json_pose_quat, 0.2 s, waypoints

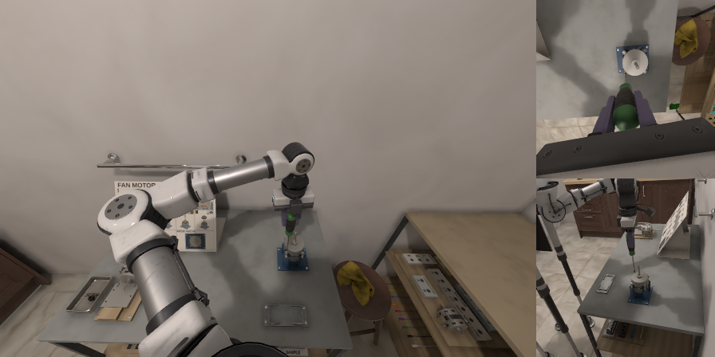R 607 -175 270, 0 0 -100, -10 -99 0, 29. Base. Camera 255 -20 708, 79 -19 -58, -23 -97 0
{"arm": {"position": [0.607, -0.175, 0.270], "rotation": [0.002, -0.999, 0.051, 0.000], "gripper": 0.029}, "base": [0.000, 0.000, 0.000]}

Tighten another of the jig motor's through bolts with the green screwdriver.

{"arm": {"position": [0.608, -0.175, 0.270], "rotation": [0.002, -0.977, -0.212, 0.001], "gripper": 0.000}}
